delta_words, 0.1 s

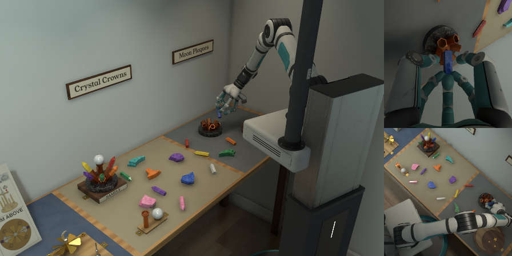R 160 844 1828, -59 80 -11, -78 -53 34, 33, tips 0 -41 147, 38 -12 147, 9 9 145, 12 -17 103, -12 -6 145. Camera 1776, 0 47 88, 100 -1 0

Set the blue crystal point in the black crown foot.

R left 26 up 3 away 25 tipaway 6 ccw 5 tipleft 6 close 15t500500501i500500500m490491493r500500501l511507493
